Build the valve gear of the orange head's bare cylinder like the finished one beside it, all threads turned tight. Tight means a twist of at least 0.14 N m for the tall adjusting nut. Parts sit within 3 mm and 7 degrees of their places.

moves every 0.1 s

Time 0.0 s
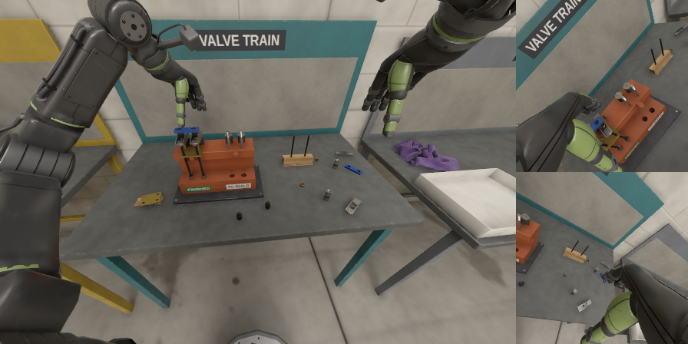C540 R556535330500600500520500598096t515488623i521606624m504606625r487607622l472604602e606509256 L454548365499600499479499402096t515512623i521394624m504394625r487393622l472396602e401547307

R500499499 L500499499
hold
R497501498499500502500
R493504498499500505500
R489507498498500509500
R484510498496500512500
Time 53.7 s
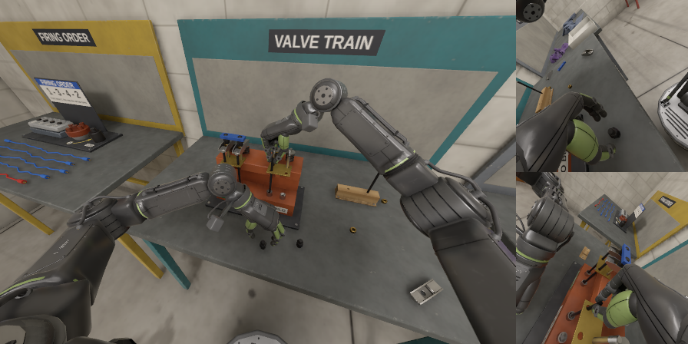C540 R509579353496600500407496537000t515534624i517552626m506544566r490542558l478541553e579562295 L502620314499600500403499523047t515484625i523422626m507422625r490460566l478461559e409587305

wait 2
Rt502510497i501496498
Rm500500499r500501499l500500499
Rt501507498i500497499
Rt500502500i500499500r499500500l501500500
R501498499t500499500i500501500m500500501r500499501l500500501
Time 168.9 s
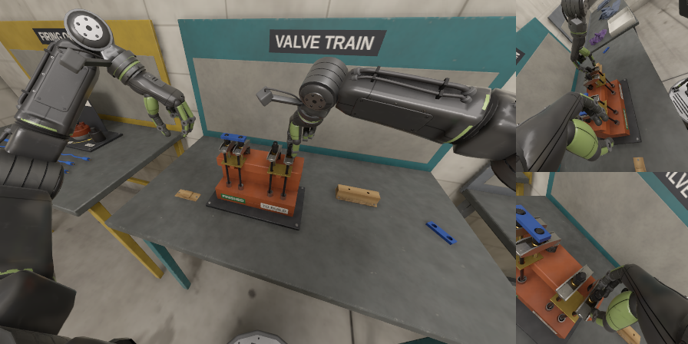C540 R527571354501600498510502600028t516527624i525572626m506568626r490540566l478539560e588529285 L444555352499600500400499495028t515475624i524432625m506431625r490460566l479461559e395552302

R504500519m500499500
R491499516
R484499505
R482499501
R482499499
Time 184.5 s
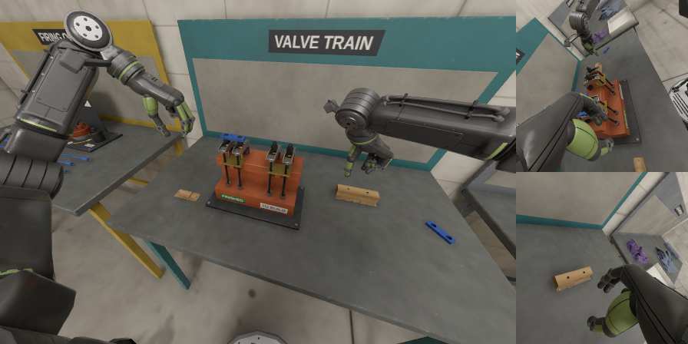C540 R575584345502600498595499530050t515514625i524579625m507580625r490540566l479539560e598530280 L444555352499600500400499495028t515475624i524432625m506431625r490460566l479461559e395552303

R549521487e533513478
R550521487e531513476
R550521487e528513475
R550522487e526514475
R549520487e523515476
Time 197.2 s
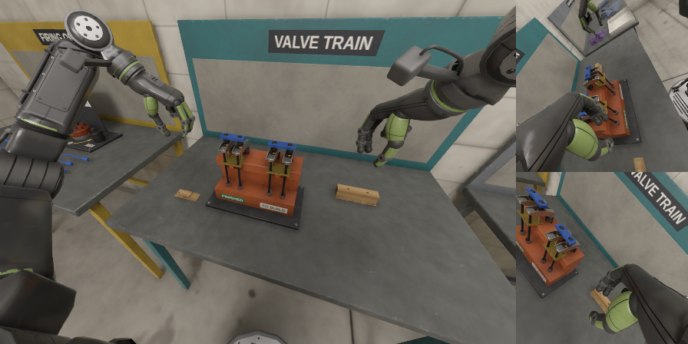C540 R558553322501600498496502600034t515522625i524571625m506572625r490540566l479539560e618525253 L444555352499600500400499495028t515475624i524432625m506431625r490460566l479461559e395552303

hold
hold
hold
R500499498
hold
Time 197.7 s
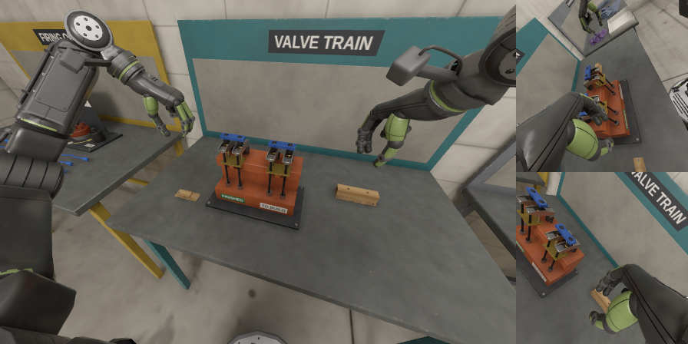C540 R558553322501600498496502600034t515522625i524571625m506572625r490540566l479539560e618525254 L444555352499600500400499495028t515475624i524432625m506431625r490460566l479461559e395552303

hold
hold
hold
hold
hold
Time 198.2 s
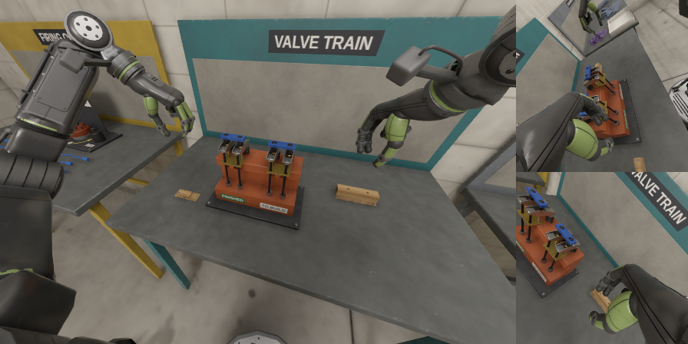C540 R558553322501600498496502600034t515522625i524571625m506572625r490540566l479539560e618525254 L444555352499600500400499495028t515475624i524432625m506431625r490460566l479461559e395552303

done
